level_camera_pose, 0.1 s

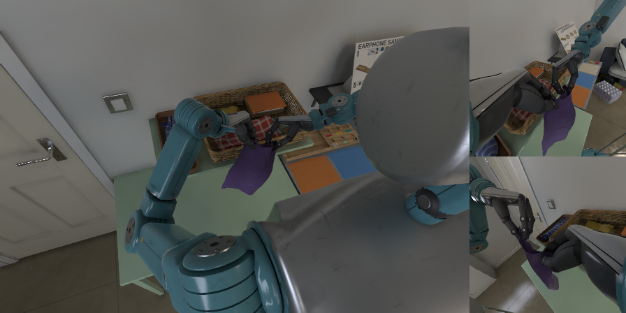R 150 552 431, -52 52 -68, -74 13 66, 0, tips 16 45 122, 20 58 125, 4 56 124. L 80 512 413, 50 85 -15, -28 0 -96, 0, tips 19 -38 126, 22 -52 126, 8 -47 126. Base. Camera 1095, 5 81 58, 100 -6 0
R537638358448552432426513566000t500500500i500500500m500500500 L520628353550585485472500404000t500500500i500500500m500500500 B500500500

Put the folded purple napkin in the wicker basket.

R538637359446557438430510571000t501513494i500487495m500497499 L520629354552585490480500402000t499469486i498519491m497509495
